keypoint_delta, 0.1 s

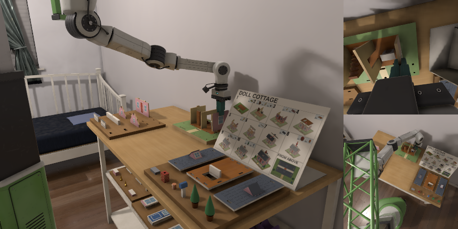R 239 390 1292, 0 100 -1, 51 0 -86, 5. Base. Camera 1314, -1 29 96, 100 3 0

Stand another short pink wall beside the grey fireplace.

R500509500503500496498500505
